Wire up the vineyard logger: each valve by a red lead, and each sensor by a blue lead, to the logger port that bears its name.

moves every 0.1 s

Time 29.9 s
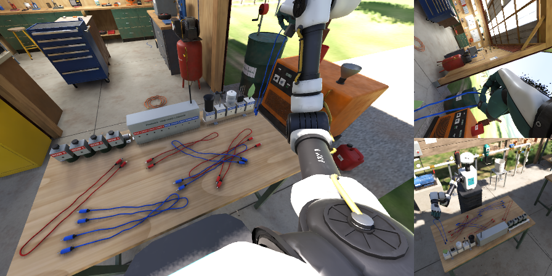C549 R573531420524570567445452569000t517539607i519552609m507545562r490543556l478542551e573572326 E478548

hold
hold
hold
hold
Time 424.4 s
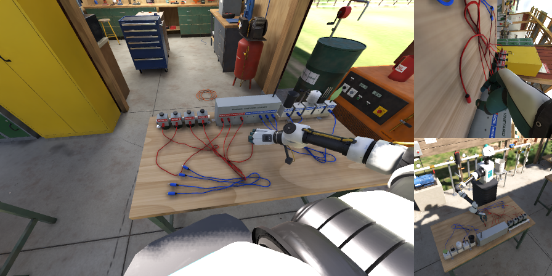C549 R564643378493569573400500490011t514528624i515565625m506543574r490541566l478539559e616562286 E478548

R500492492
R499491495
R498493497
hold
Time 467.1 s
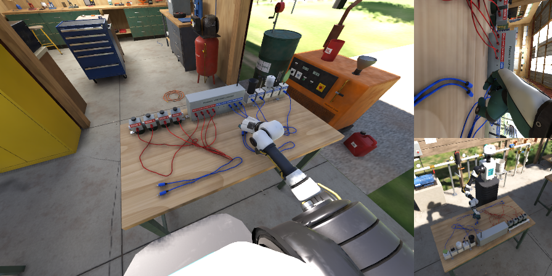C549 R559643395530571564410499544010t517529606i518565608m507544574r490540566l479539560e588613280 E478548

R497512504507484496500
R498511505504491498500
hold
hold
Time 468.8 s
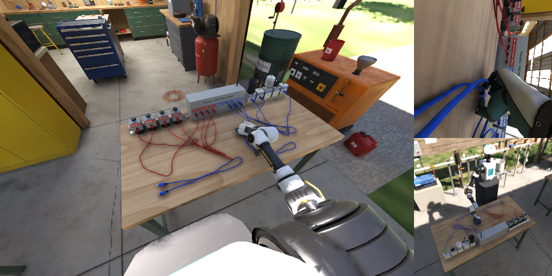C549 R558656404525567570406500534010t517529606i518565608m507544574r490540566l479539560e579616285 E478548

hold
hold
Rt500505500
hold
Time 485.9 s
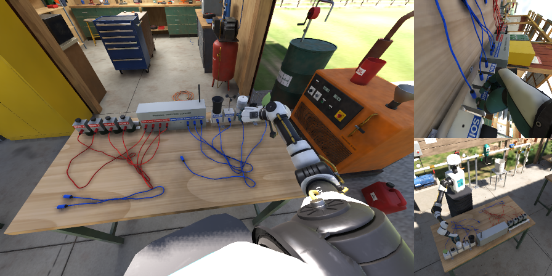C549 R553635410491565576401500488005t516532624i516560624m506544574r490540566l479539559e586602299 E478548

R500499497t499497501i499505502m500500501r500500501l500500501
R500503488500499499500t499497501i499504501
R500508482
R500513488
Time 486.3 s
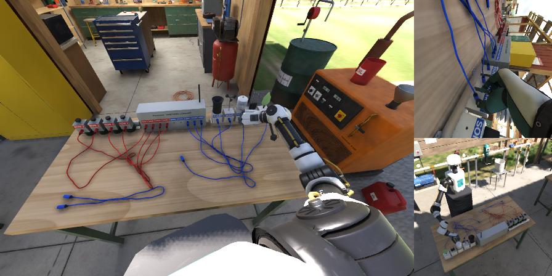C549 R553637406491565575401501487009t515530625i515563625m506544574r490540567l479539560e588602296 E478548

R499514500499499500500
R498509505
R497504503
hold
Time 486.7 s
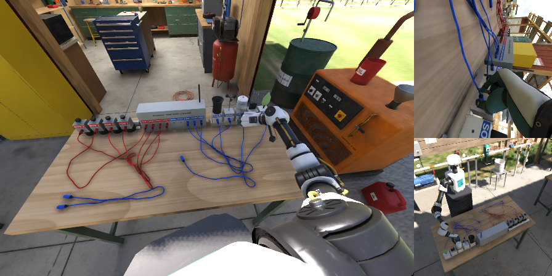C549 R553641408490566575401501487009t515529625i515563625m506544575r490540567l479539560e586603297 E478548

hold
hold
hold
R499498499
R498498500t500507500i500495500
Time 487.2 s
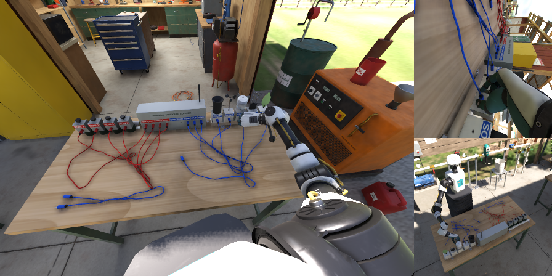C549 R553641408490566575401501487009t515530625i515563625m506544575r490540567l479539560e586603298 E478548

hold
Rt500507500i500495500
Rt500506500i501495500
Rt500505500i501495500
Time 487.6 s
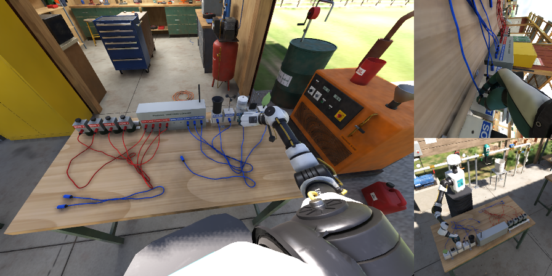C549 R553641408490566575401501487000t515537625i516558626m506544574r490540567l479539560e585603298 E478548

Rt500501500i501494500
Rt501505498i501495498m500500499r500500499l500500499
R499498499t501511496i501491496m500500497r500500497l500500497
Rt501518494i502484494l501500497
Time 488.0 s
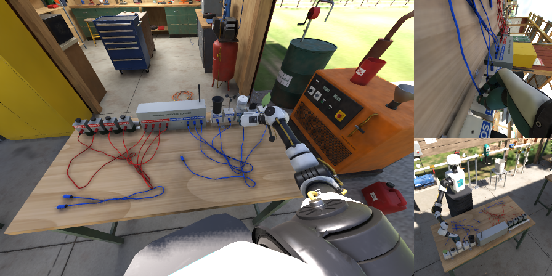C549 R553641408490566575401501487000t515538625i516556626m506544573r490540565l478539558e585603298 E478548

R499497500m500500497r500500497
R499496501m500500497r500500497l501501497
R499496504m500500497r500500497
R499497507m500500497r500500497
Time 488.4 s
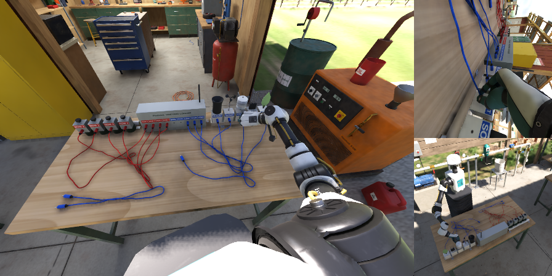C549 R553641408490566574401500486000t515539625i516555626m506544569r490540561l479540555e585603299 E478548

R499497509m500500497r500500497l500500498
R499497512
R499497514m500500497r500501497l500500498
R499497515
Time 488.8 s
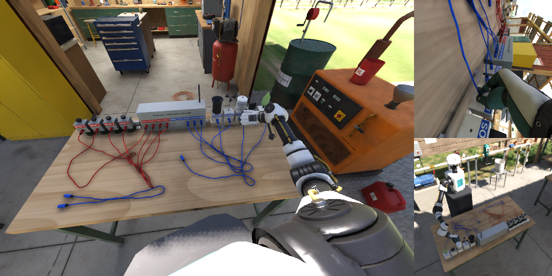C549 R552640411490566574401500486000t517538625i516555626m506544566r490541558l479540553e582603302 E478548

R499498512m500500497l500501498
R500497511502501500500
Rm500501498r499501499
hold
hold
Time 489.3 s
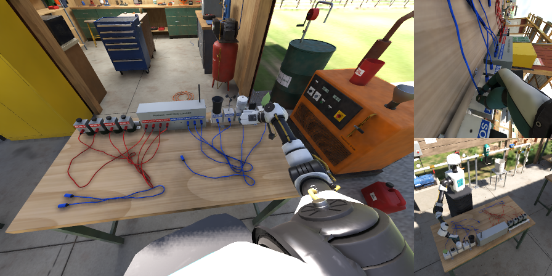C548 R553640412489567574401500486000t517539625i516555626m506545563r490542557l478541551e582603304 E478548

R500498504r500502499l500501499
R500498497i503485494r500501499l500501500
R499498497t499510496i502490496m500500502r500500501l500499501
Rt499499498i500501498m500499504r500499504l500499503
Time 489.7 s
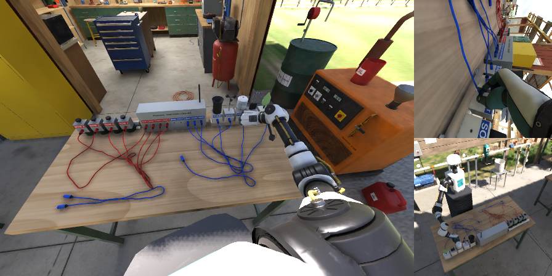C549 R553640409490566575401500486000t516538625i517556626m506545564r490542557l478541552e584603299 E478548

R499497498t499492499i499507499m500497508r500498509l501498507
Rt499491500i499509500m500499509l501499504
R499497498t499492500i499508500m500500506
Rt499497500i499504500m500501503r500500502l500500502
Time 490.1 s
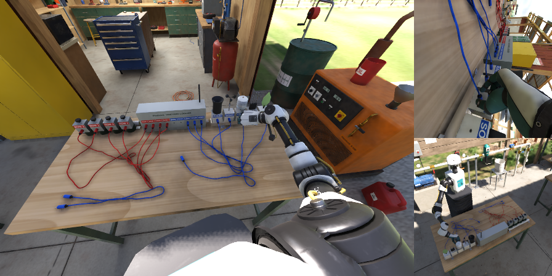C549 R553640409490565575401500487009t515530624i515564625m506543573r490540565l479540557e584603299 E478548

Rt500499500i499500500m500500502
R499497497i500499500m500500501r500500501
R501489490l500500501
R502481483
R501482485
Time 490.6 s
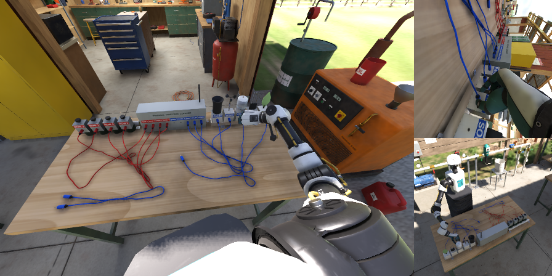C549 R553637406490565575401501487009t515529624i515564625m506543574r490540566l478540559e589602296 E478548

Rl501499501
hold
R499499499
hold
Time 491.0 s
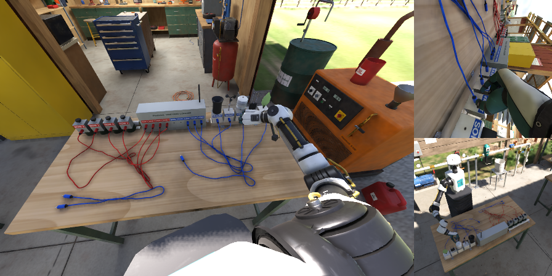C549 R553635405490565575401500487009t515529624i515564625m506543574r490540566l479539560e591601295 E478548

hold
Rt500499501i499502501
Rt500491502i499512502
Rt500476502i499527501
Rt500466499i500535498
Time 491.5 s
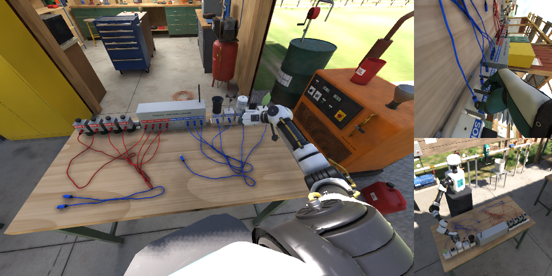C549 R553635405490565575401500487025t515520626i514576627m506543574r490540566l479539560e591601295 E478548

Rt500468497i501529497
Ri501516497
hold
hold
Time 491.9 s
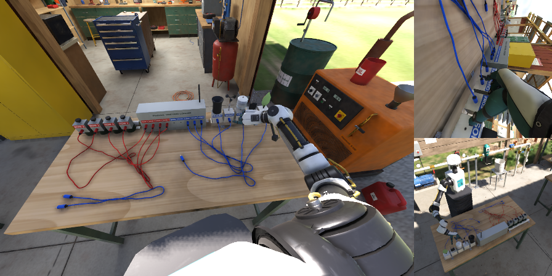C549 R553635405490565575401500487071t515489623i515605624m506543574r490540566l479539560e591601295 E478548

hold
B500504500
B498515500
B497531499
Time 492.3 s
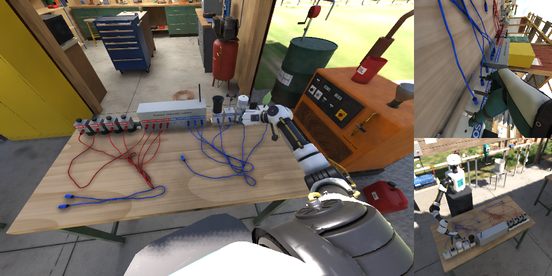C549 R552636404490566575401500487071t515488623i515605624m506543574r490540566l479539560e590600294 E478548

B495544499
B495550499
B495547499
B497537499
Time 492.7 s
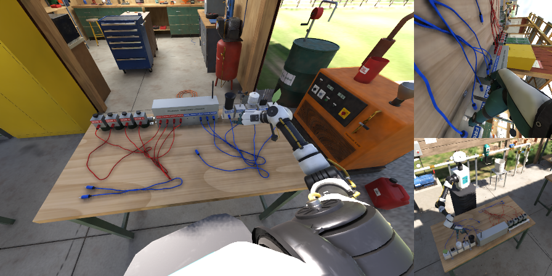C549 R553634405490565575401501487071t515488623i515605624m506543574r490540566l479539560e595601297 E478548

B498518500
hold
hold
hold
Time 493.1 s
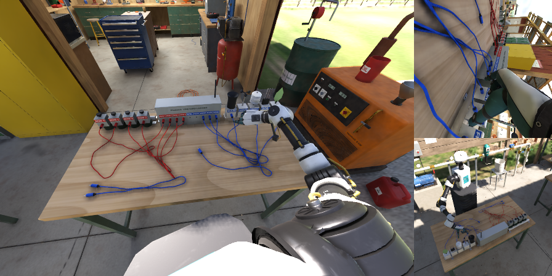C549 R554636405490566575401500487071t515488623i515605624m506543574r490540566l479539560e590600295 E478548

hold
hold
hold
R499498499
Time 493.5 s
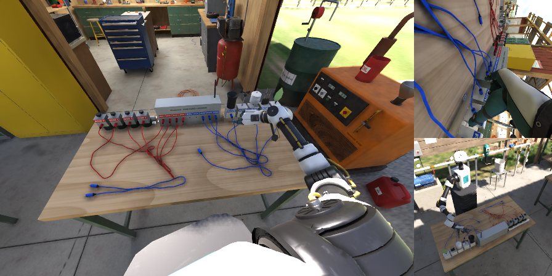C549 R553635405490565575401500487071t515488623i515605624m506543574r490540566l479539560e592601295 E478548

hold
hold
hold
R489499490500499500500t500504501i500498501
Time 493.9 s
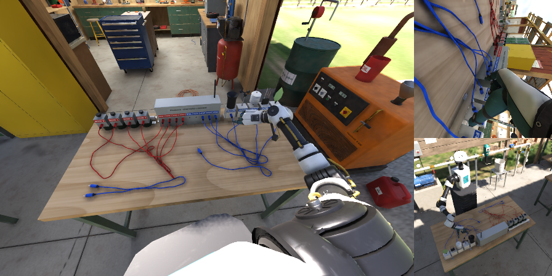C549 R553635405490565575401500487071t515488623i515605624m506543574r490540566l479539560e591601295 E478548

R477500480500498500500t500515501i500489502
R463501469500497500500t500515500i500489501
R455502462500495500500t500512497i500487498
R449503457500494500500t500509492i500489492
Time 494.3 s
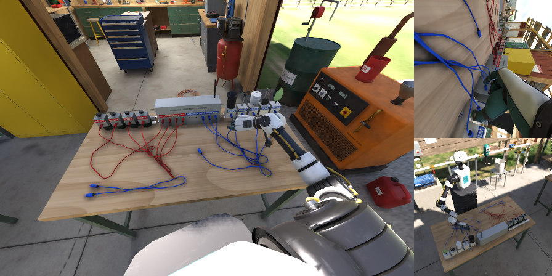C549 R539636393486566574402500482047t515505623i515590624m506543574r490540566l479539560e592604289 E478548

R446503454500492500500t501512484i501486483
R444503453499491500500i501489485
R444504453499490500500t501511490i501491491
R445504454499489500500t501511496i501490497
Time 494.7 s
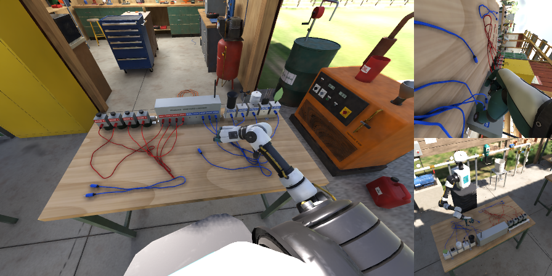C549 R519638375478566572404501471026t516518607i516575608m506543574r490540566l479539560e586614280 E478548

R446504455499488500500t501510498i501488499
R448506459499488500500t500501499i500498499
R452510465499488500500t500505498i501496498m500500498r500500498l500501498
R462515478499490500500t500504500i500497500m499500500r500499500l500501500
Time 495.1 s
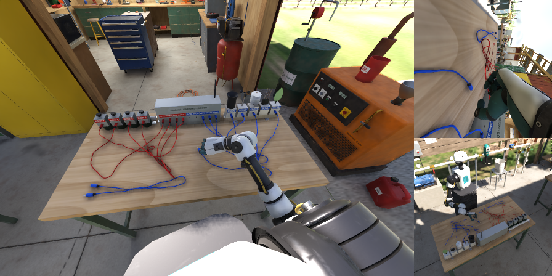C549 R500642360467567567410500456014t517526606i517567606m506544573r490540565l479539559e568626271 E478548

R473519490500493500500t500500499i501494499m500500499r500500499l500500499
R486514498t501506498i502488496m500500498r500500498l500500498
R494506500t500500501i500500501m500500501r500500501l500499501
Rt501506499i501497499m500500499r500500499l501500500
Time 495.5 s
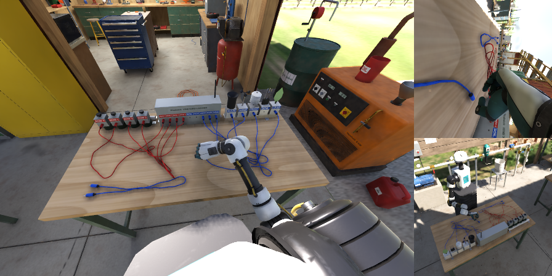C549 R495646359465567566412500452007t517530605i518560606m506543573r490540565l479539559e559630269 E478548

Rt500499502i499506503m500500502r500500502l500500502
hold
R498501502500499500500t500498501l500500501
R495507508500498500500
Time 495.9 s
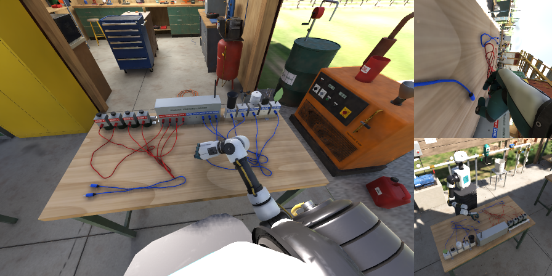C549 R494647359464566566412500452009t517530606i518564608m506543574r490540566l479539560e558630269 E478548

R493512513499497500500
R492514514499497500500
R493514512
R495514507
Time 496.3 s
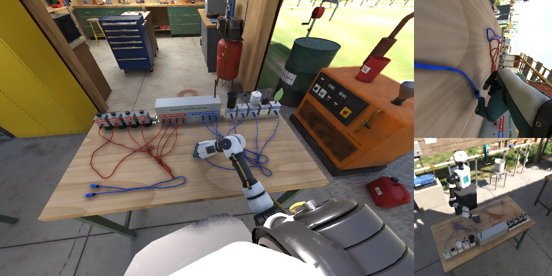C549 R492653364462567564414500449009t517529606i518565608m506543574r490540566l479539560e554629273 E478548

R497512503
R499509501
R499505500t500505500i500495500
hold
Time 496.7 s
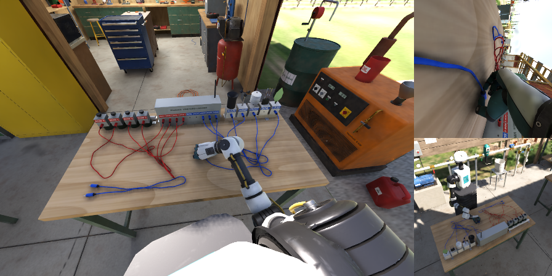C549 R491656365462567564414500449006t517531606i518562608m506543574r490540566l479539560e553629274 E478548

Ri500495500
Ri500495500
Rt500497500i500499500
Rt501503497i501494496m500500499r500500498l500500499
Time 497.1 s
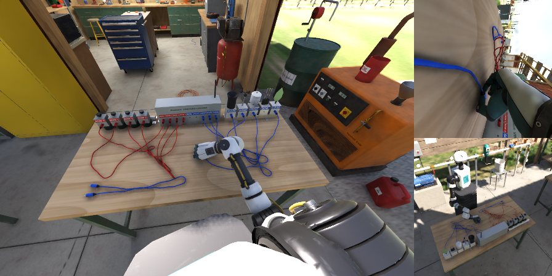C549 R491656365462567564414500449004t517532606i518560608m506543574r490540566l479539560e553629274 E478548

Rt501511494i502489493m500500497r500500497l500500497
Rt502515492i503485491l501500497
Rt501510495i502490494m500500497r500500497
Rt501507497i502492496m500500497r500500497l501501498
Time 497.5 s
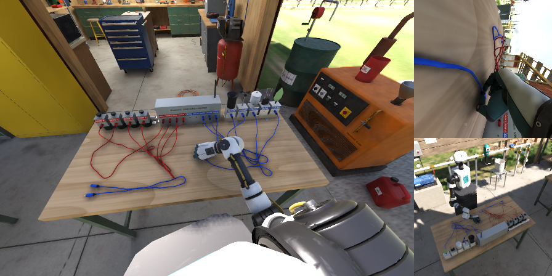C549 R491656365462567564414500449002t518534605i519559607m506543570r490540563l479539557e553630274 E478548

Rt500506498i501492497m500500497l501500498
R499497499m500500497r500500497l500500498
R499495499t500508496i501491495m500500497l500500498
R499491500t500507496i501492495m500500497r500501497l500500498
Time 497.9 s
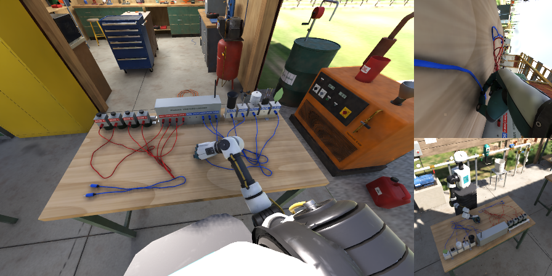C549 R491656365462567564414500449002t518534606i518558608m506543567r490540560l479540554e553629274 E478548

R498484502t500506497i501493496m500500497r500501497l500501498
R496475505l500501498
R488471514501500499500m500501498r500501498
R477473527501502498500
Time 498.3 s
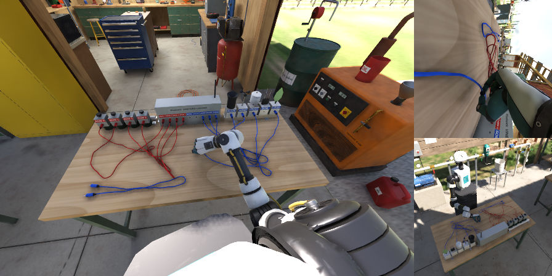C549 R489647368463567564414501449002t518534606i518558608m506544564r490541557l479541552e551629277 E478548

R468479535502506495500m500501499r499501499l500501499
R466484536504511491500
R470487533505515487500t501508496i502491495r499502499
R477489530506518485500t501510495i502489494
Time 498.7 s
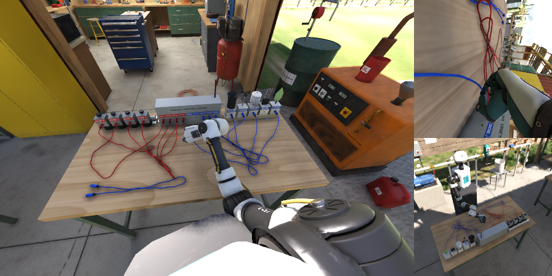C549 R478642382481567571408513462003t518534606i518558608m506545563r490542556l478542551e529625285 E478548

R490492533506519485500t501512494i502488493
R507498540505518485500t501513493i503487492
R519502548504515488500t501515491i503485490
R523505549503510491500t502516491
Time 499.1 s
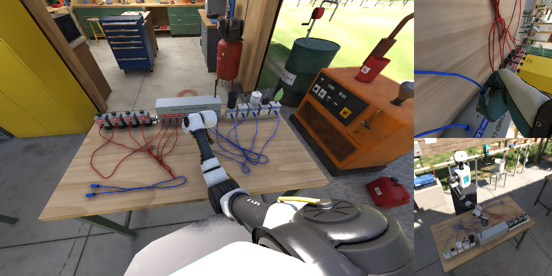C549 R481641399508564577406531484002t518534606i519558608m506545563r490543556l478542551e517618292 E478548

R519505543502506495500t502517491i504483490
R513503533i502483489
R506500521
R503499509
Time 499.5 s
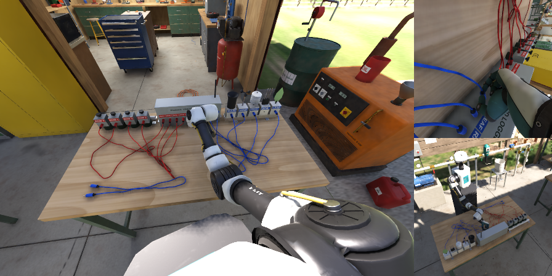C549 R486643410512563577407534487002t518534606i519558609m506545563r490543556l478542551e518612302 E478548

Rt501513493i502487492m500501499
Rt501508496i501491495
hold
hold
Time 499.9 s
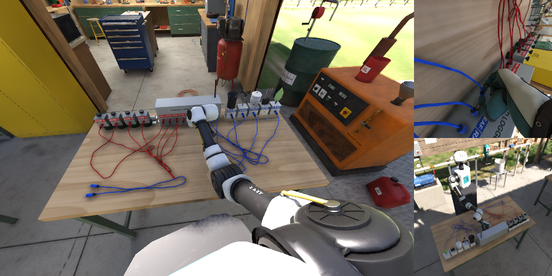C549 R486643411512563577407534487003t518534606i519558609m506546562r490543556l478542551e519612303 E478548

R499499500499500499500t500508496
R498499502498500499500
R497498504498500500500
R497498504
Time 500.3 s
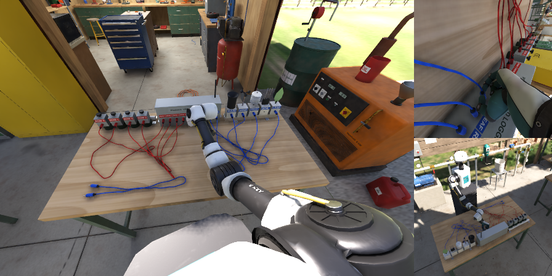C549 R485643412513564576407534487003t518534606i519558609m506546562r490543556l478542551e518610304 E478548

R499497504
R500498504
R500497503
hold
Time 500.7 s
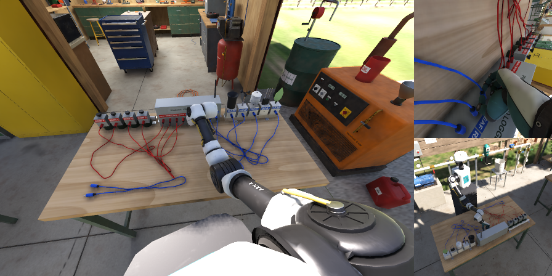C549 R485643413513564575407534487003t518534606i519558609m506546562r490543556l478542551e518608306 E478548

Rt501509496i501490494
Rt501511495i501488493
Rt502512494i502487492
Rt501514493i503486492
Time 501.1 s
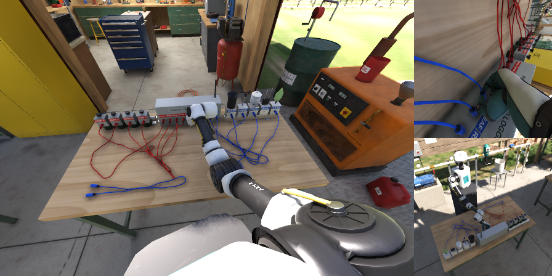C549 R485643413512564575407534486003t519534606i518558608m506546562r490543556l478542551e518608306 E478548

Rt501515492i503485491
R500498500t501517491i504484490
R500498502t502523486i505479484m500499501
R500497505t502524485i505477483
